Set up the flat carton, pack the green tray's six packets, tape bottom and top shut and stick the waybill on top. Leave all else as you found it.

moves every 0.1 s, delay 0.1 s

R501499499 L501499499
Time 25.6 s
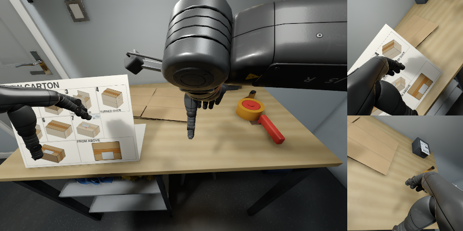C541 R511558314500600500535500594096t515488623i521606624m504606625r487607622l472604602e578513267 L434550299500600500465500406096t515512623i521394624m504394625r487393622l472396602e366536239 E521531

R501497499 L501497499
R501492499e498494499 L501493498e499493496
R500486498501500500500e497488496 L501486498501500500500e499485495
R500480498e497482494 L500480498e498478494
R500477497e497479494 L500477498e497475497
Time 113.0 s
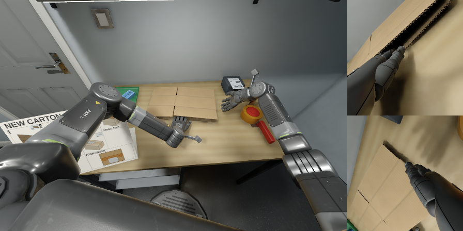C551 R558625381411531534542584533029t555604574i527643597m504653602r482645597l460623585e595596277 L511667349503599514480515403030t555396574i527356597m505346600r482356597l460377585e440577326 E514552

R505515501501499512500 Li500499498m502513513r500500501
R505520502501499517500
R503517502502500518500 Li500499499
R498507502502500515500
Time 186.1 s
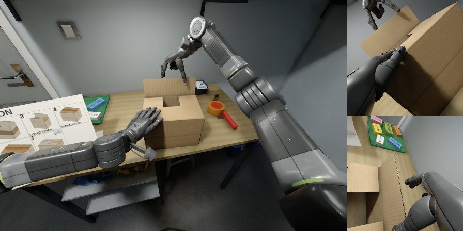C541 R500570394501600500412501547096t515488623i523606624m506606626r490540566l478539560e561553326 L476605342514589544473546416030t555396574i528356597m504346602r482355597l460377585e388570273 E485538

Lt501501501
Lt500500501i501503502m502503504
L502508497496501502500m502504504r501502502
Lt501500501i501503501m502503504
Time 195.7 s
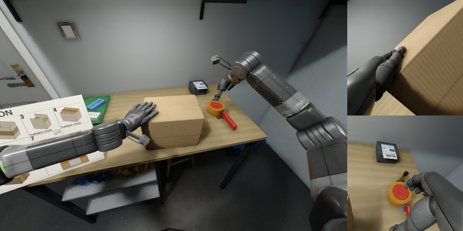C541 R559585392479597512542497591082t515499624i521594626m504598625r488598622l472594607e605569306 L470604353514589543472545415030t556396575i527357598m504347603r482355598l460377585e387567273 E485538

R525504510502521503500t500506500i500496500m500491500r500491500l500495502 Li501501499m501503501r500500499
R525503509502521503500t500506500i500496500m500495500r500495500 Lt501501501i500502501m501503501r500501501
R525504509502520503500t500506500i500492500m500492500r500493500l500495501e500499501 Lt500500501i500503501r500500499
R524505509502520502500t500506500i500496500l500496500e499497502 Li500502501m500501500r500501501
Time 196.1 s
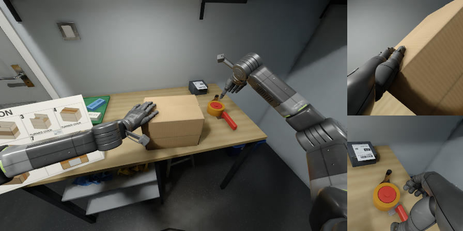C541 R568587396479596520563498578070t515505624i521590626m504591625r488591622l472590609e605569306 L470605353514590542472544415029t556396574i527357595m505347600r483355598l460377585e387567273 E485538

R524505510502520502500t500505500i500493500m500491500r500491500l500496500e497501502 Lm500503503r500500499
R522507509502520502500t500505500i500496500m500495500r500495500l500496500e494503504 Lt500501502i500502502m500499499r500501501
R520512508502520503500t500505500i500496500m500495500r500495500l500495500e494505504 Lt501502502i500502503m500503505r500500499
R518518507502519502500t500504500i500495500m500495500r500495500 Lr500502500
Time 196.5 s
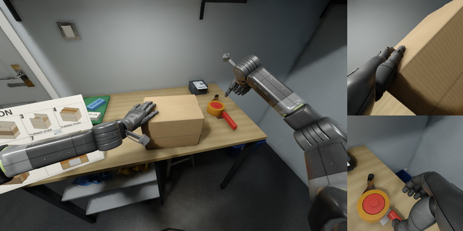C541 R578590400483594528584499555055t515512624i521582626m504582625r488582622l472583609e603570307 L470604352513590542472544415029t556396574i527357595m505346600r482355597l460377585e387567273 E485538

R514527506502518502500t500504500i500495500m500495500l500496500 Lr500501499
R509538503502517501500t500504500i500495500m500496500r500496500 Lt501502502i500502503m500503503r500501499
R504549501502517501500t500507500i500496500 Lt500501502i500502504m500503504r500502500
R501555500502516501500t501517498i500491499m500496499 Lm499503504
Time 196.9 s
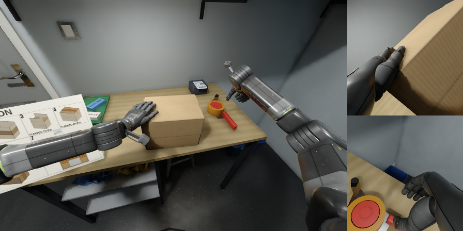C541 R583604402488593534594500533044t515517624i521576626m504577625r488577622l472579609e600575308 L470604352514590542472544415030t556396574i527357596m505346601r482355595l460377585e387567273 E485538

R498548500502513501500t500501500i500499500m500499500 Lt500501503
R498528499i500502500 Li500503504m500505505
Rt499492501 Lr500501502
Lt501502502m500505506
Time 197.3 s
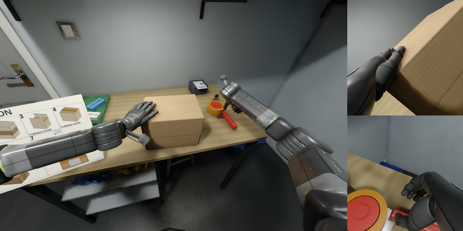C541 R583617402491592537598500522041t515519624i521575626m505575625r488577622l472579609e597581308 L470604352514590542472544415030t555396574i526356596m504346601r482356596l460377585e387567273 E485538

Lt502502502m500505506r500501502
Rt500499500 Lt501502502r500501502
Lr500501502
Lr500501503
R498498500 Lr500502503
Lt500501502i501503504
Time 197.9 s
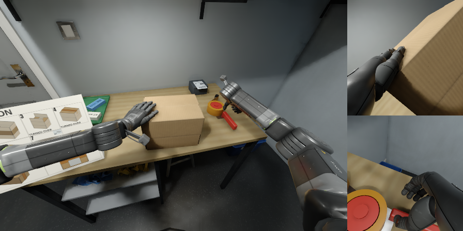C541 R583617402491593537597500522043t515518624i521576626m505575625r488577622l472579609e597581308 L470604352514590542472544415030t555396574i526356597m504346602r482355597l460377585e387567273 E485538

Lr500501502
Lm501505506r500502502
Lt501502502i501502502r500501502
R499500499 Li501503503
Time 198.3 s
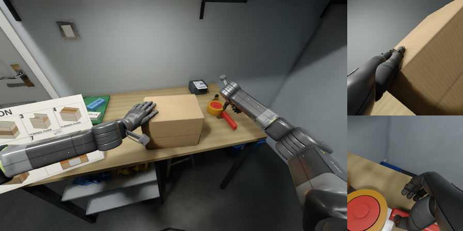C541 R583617403491593537597500522043t515518624i521576626m505575625r488577622l472579609e597581308 L470604353514590542472544415030t555396574i527356597m504346602r482355598l460377585e387567273 E485538

R497510497e502501498 L499509498m501504504
R496520493500499499500 L499510498t502502502r501503503
R496526493 L499511498t503502502m500504504r501504504
R498525496 L499512498m500505505r500503503
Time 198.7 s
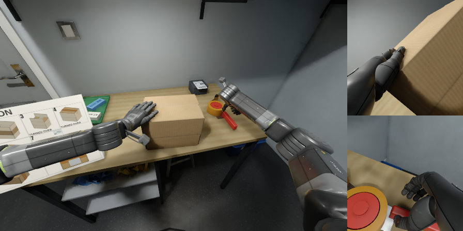C541 R582621401491593537597500523043t515518624i521576626m505575625r488577622l472579609e597582307 L470604353514590542472545415030t555396574i527356597m505346602r482355598l460377585e387567273 E485538

R499524499 Lt502502502r500501501
R499522500500499500500 Lt499501502
R499515500 L499511498
R499506500 Lt499501502r500502502
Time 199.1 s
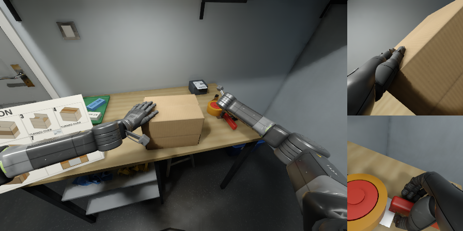C541 R582632401491593537597500524043t515518624i521576626m505575625r488577622l472579609e596586306 L470604353514589543473545415030t555396574i527356597m505346601r482354597l460377585e387567273 E485538

Lt500501501m500505506
Rt500502500i500497500m499498500r500498500l500499500
Rt500505500i500495500m499495500r500495500l500496500 Li500504504
Ri500495500m500495500l500496500 Lt500501502m500506506r500503503
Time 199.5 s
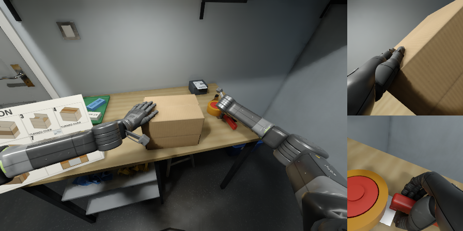C541 R582633401491593537597500524039t515519624i521573626m504574625r488575622l472578609e596586306 L470604353514589542472545415030t554396574i527356596m505346601r482355597l460377585e387567273 E485538

Rt500505500i500495500m500495500r500495500l500496500
Rt500504500i500495500m500495500r500495500l500495500 Lt499501502
Rt500504500i500494500m500495500r500495500 Lt498501502
Rt500504500i500494500m500495500r500495500l500495500 Lr500503503
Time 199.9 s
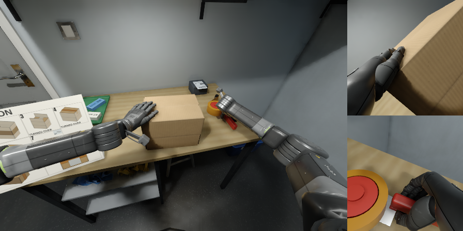C541 R582633401491593537597500524027t515525624i521567626m504567625r488569622l472572609e596586306 L470604353514589543472545415029t554396574i527357597m504347602r482355597l460377585e387567273 E485538

Rt500504500i500494500m500495500r499495500l500495500
Rt500504500i500494500m500495500r499495500l500495500 Lt500501502r500503504
Rt500499500i500494500m500495500r500495500l500494500 Lr500504504
Rt500499500i500499500m500495500r500494500l500494500 Lm500505506r500503504
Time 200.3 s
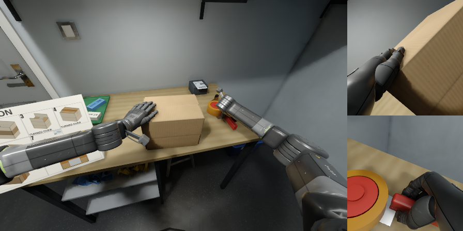C541 R582633401491593537597500524020t515527625i521561626m504562626r487563622l472566609e596586306 L470604353514589543472545415029t554396574i527357597m504347602r482355597l460377585e387567273 E485538

Rt500508498i500495498m500499499r500493500l501492500 Lt499501502
Rt502525493i500489496m500497498 Lt499500502
Rt504538484i499482492m501493496r501495498 Lr501503503
Rt505541481i499480491m501491496r501492497l500497499 Lt497500501
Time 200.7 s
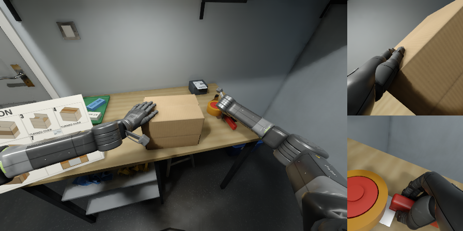C541 R582633401491593537597500524016t515528624i521560625m504560625r487559623l473559610e596586306 L471604353514589543472545415029t554396575i526357597m504346602r482355598l460377585e387567273 E485538

Ri498478491m501490496
Rr501493497l500497499 Lt498501501
Rr501493497
Rt504539481i504477490
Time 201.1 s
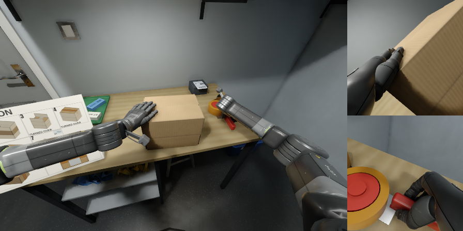C541 R582633401491593537597499524015t516529624i516560625m504560625r487557622l472556609e596586306 L471604353514589543472545415029t552395574i527357597m504346602r482355597l460377585e387567273 E485538

Lt500501502
hold
Rt498540481i493479491r501496498e496506499
Re494512498
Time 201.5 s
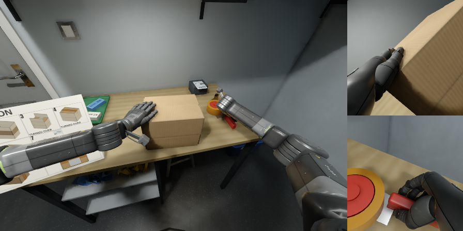C541 R582633401491593537597500524016t520528625i526559625m505559625r487556621l473557609e596587306 L470605353514589543472545415029t552395574i527357597m504346602r482355597l460377585e387567273 E485538

Re492515497 Lt499501502m500505505
Ri502477490r501495498
Lm500506505
hold
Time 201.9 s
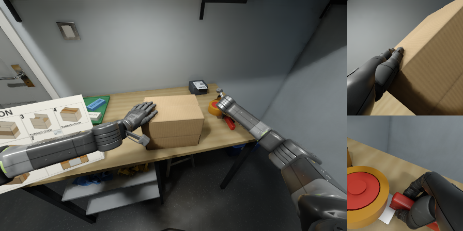C541 R582633401491593537597500524015t517529624i523560626m505559625r488557622l473556609e594591305 L470605353514589543472545415029t552395574i527357597m504347602r482355597l460377585e387567273 E485538

Rt499540481i494479491 Li501503504
Lt500501502m501505505
Lm501504505
Ri496478490l501497499
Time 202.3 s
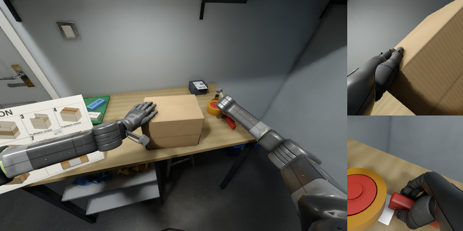C541 R581633401491593537597500524016t518529624i523560626m505560625r488557622l473558609e594591305 L470605353514589543472545415029t552395574i527356597m504347601r482355597l460377585e387567273 E485538

R501489498503502504500 Lt499501502r500503504
R501476497507505510500 Lm500506507
R500469498510503512500
R498471500509499511500m500494497l502497499
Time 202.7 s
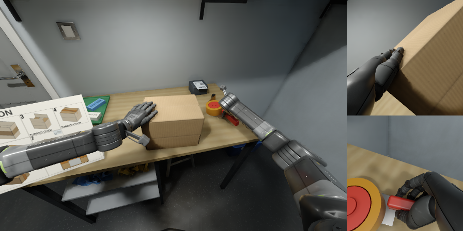C541 R582627400485589542598507521013t514529624i530557625m505556624r488553620l474558609e596591304 L470605353514589543472545415029t552395574i527356597m504347602r482355597l460377585e387567273 E485538

R495476502506494509500t505540481i489480491m500497499r500499500 Li500503503r500502503
R492478504504490507500
R490483506503486504500t507540481i489479490l500498499 Lr501501502
R489486507503483503500i489478489r500499500 Lr501502502
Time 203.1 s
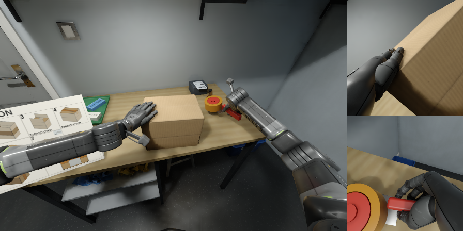C541 R579619402470584546593515533012t513530624i529557625m505556624r488551620l475559609e602588301 L470605353514589543472545415029t552395574i527356597m504347602r482355598l460377585e387567273 E485538

R488488508502481502500 Lt500500501r501503503
R488489508501480502500t509538482i495476489l501500500 Lr500502502
R488489508501479501500t512538482i498477490m500494497r500498499 Lt499500501
R488490508501480501500
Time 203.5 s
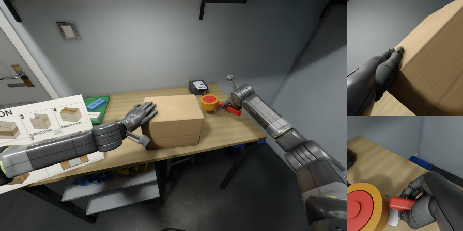C541 R574615405458583536581516557013t511531624i523560626m504558625r488551620l474558608e603586301 L470605353514589543472545415028t552395574i527357597m504347602r482356598l460377585e387568273 E485538

R490490508502480500500i497476488 Lt498500502
R491489507502481499500t511538481i493474487r500499500l499499500 Lt499501502r501501501
R494488506503481498500
R496487505504482498500i498475489 Lt500501501r501501500
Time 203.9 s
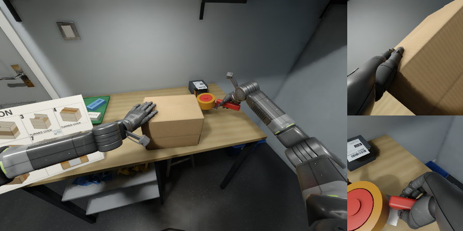C541 R570612407451584525563514576013t512531624i520561626m503557625r488551620l473558608e602584302 L470605353514589543472545415028t551395574i526357597m504347602r482356598l460377585e387567273 E485538

R500486504506483497500 Lt500501501i501502503m501505505r501501500
R504484503507484496500 Lt498500502r501501500
R509483500509485495500t512537481i496473487l499500500 Li501502502r500501499
R514482498511486494500 Lr500500498
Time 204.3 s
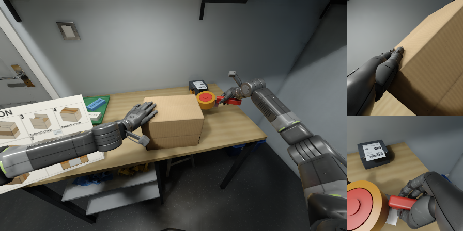C541 R571606409451585521545503589012t513531624i524561626m503557625r488551620l473558608e604582301 L470605353514589543472545415028t552395575i527356597m504347602r482355598l460377585e387567273 E485538

R518481496513488493500 Lt499501501r500499497
R520480495514489492500 Lt498501501i501503503r500498496
R520479494515489492500i499473488m501494496 Lt499501500i501502501r500497495
R518481493515489492500 Lt501501501r500497494
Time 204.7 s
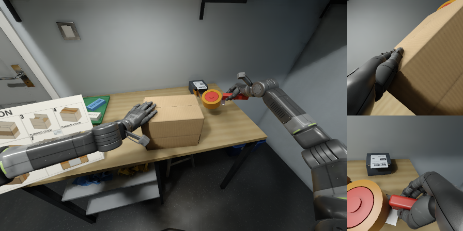C541 R579599407458586530529481594013t513532623i521562626m503557625r488551620l472558608e612580295 L470605353514589543472545415028t549395575i527357597m505347602r483355597l460377585e387568273 E485538

R516483493514489492500 Lt502500500i500502501r500497494
R513483493515489491500 Lt501500500i500502501r500496492
R511484492515489491500 Li500503502r499497496
R508485491515489492500t513537482 Li500501499r499499499
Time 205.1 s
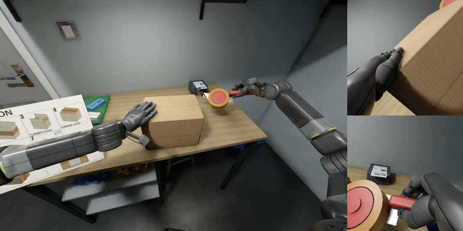C541 R585594406463584539513462592013t513532623i521562626m503558625r488551620l472558608e616578290 L470605353514589543472545415028t550395575i527356597m504346601r483353595l460377585e387567273 E485538

R507486491514489492500 Li501500499
R505486491514489492500 Lt500500501i500501499r500501501
R504487491514489492500 Li501499497m500506507
R502487490514488492500 Li501499497r500501501
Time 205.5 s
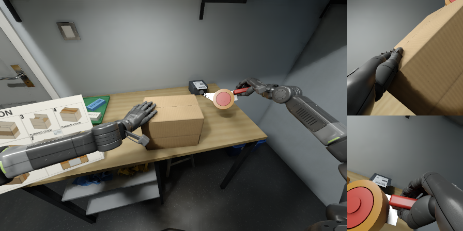C541 R588589402467579552491443581013t513532624i521562626m503557625r488551620l472558608e622575282 L470605353514590542472545415029t550394574i526356596m504346601r482353595l460377585e387567273 E485538

R501488490514488491500 Lt502501500i501498495r500502502
R499487489515488491500 Li501498495m501507508
R497488488515489491500t514537481m501494497 Lt503502501i502497494
R497487487515489491500 Lt502502501i501497494m501507508r500502502
